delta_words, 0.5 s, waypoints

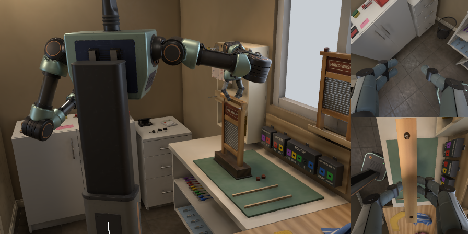R 266 413 1607, 3 100 2, 94 -3 33, 24, tips 0 -21 145, 12 20 146, -12 20 146. L -485 561 1748, -3 79 61, 88 31 -35, 49, tips 0 33 145, 12 -33 146, -12 -33 146. Base. Camera 803, -1 30 95, 100 3 0

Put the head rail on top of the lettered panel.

R down 8 close 15t500525488i500479492m500479491 L right 0 tipaway 0t500500500i500500500m500500500 B500500500
